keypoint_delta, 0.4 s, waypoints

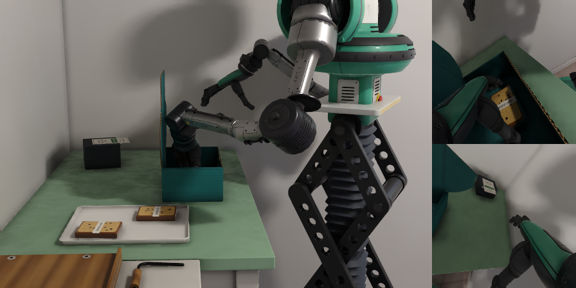R 37 286 1764, 0 100 1, -92 -1 39, 96, tips 15 -36 106, 21 130 107, 4 130 109, -13 131 105, -31 125 83. L -53 427 1476, 13 99 2, 5 2 -100, 96, tips 16 18 120, 21 -111 121, 4 -112 122, -12 -113 119, -28 -109 99. Base. Camera 460, 0 22 98, 100 0 0

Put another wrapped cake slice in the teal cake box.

R500500500499500499501500501t500500501i500500501m500499500r500499500l500500500 L500477500500501500499500500t500501500i500500500m500500500r500499500l500498498
